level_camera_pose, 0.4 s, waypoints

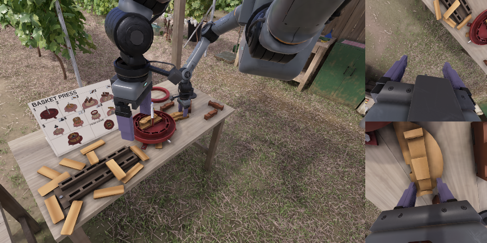R 67 796 1064, 0 100 0, -52 0 85, 52. L -87 305 360, 0 100 0, 23 0 97, 94. Base. Camera 1610, 5 63 77, 100 -8 0
R517699516500600500448500585052 L478576340500600500523500597094 B500500500

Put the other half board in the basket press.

R517699516500600500448500586012
